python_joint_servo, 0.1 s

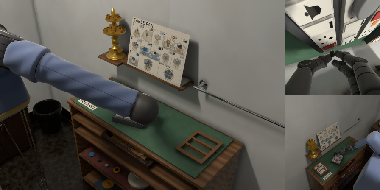R joints 54 60 -98 102 7 -20 13, 811 -300 88, 73 36 -57, -13 91 40, 2, tips 0 -13 176, 15 15 178, -15 8 177. Torso joints 917. Base. Camera -388 -1335 1238, 62 55 -56, 66 -75 -1
arm.servo_j([0.940, 1.051, -1.710, 1.773, 0.118, -0.352, 0.226])
arm.gripper.move(0.002)
arm.move_thumb(0.000, -0.013, 0.176)
arm.move_index(0.015, 0.015, 0.178)
arm.move_middle(-0.015, 0.008, 0.177)
torso.move(0.917)
base.move(0.000, 0.000, 0.000)

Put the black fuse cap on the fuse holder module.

arm.servo_j([0.931, 1.045, -1.710, 1.762, 0.126, -0.348, 0.221])
arm.gripper.move(0.000)
arm.move_thumb(0.000, -0.010, 0.176)
arm.move_index(0.015, 0.010, 0.177)
arm.move_middle(-0.015, 0.007, 0.177)
